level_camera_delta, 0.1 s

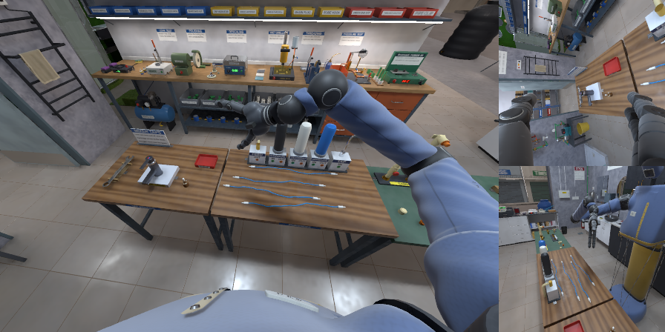R -69 366 550, -69 52 51, 46 85 -25, 152, tips 0 -92 177, 15 90 178, -15 90 178. Base. Camera 859, 0 74 68, 100 0 0

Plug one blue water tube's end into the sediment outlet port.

R527530518480520508500i500500500m500500500 B500500500
